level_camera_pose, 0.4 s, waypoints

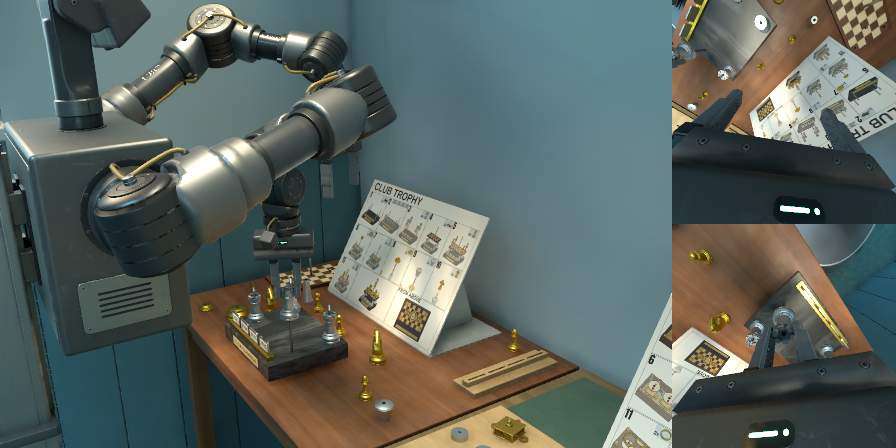R -115 511 1219, 0 100 0, -100 0 -1, 26. L -4 363 1439, 0 100 0, 47 0 88, 110. Base. Camera 674, -1 30 95, 100 4 0
R471628555500600500400500499026 L499591610500600500547500588110 B500500500

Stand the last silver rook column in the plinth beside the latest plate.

R471634555500600500400500499000
